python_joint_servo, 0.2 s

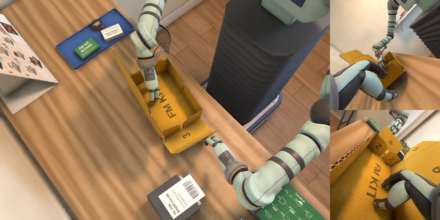R joints 44 29 -35 83 77 -67 -5, 546 -77 18, 10 6 -99, 52 85 10, 35, tips 13 16 105, 18 63 105, 3 63 105. L joints 58 38 -28 41 149 -115 -54, 549 222 93, -7 -38 -92, 11 92 -39, 43, tips 13 -12 105, 18 -68 105, 3 -68 105. Torso joints 286. Base. Camera 815 319 979, -25 -31 -92, -76 65 -1
right.servo_j([0.761, 0.506, -0.617, 1.442, 1.342, -1.175, -0.088])
right.gripper.move(0.035)
right.move_thumb(0.013, 0.016, 0.105)
right.move_index(0.018, 0.063, 0.105)
right.move_middle(0.003, 0.063, 0.105)
left.servo_j([1.014, 0.662, -0.494, 0.721, 2.609, -2.014, -0.943])
left.gripper.move(0.043)
left.move_thumb(0.013, -0.012, 0.105)
left.move_index(0.018, -0.068, 0.105)
left.move_middle(0.003, -0.068, 0.105)
torso.move(0.286)
base.move(0.000, 0.000, 0.000)

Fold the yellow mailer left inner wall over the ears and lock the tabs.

right.servo_j([0.743, 0.496, -0.613, 1.417, 1.338, -1.137, -0.139])
right.gripper.move(0.036)
right.move_thumb(0.011, 0.015, 0.105)
right.move_middle(0.003, 0.062, 0.105)
left.servo_j([0.991, 0.595, -0.412, 0.690, 2.552, -2.027, -0.953])
left.gripper.move(0.036)
left.move_thumb(0.013, -0.016, 0.105)
left.move_index(0.018, -0.064, 0.105)
left.move_middle(0.003, -0.065, 0.105)
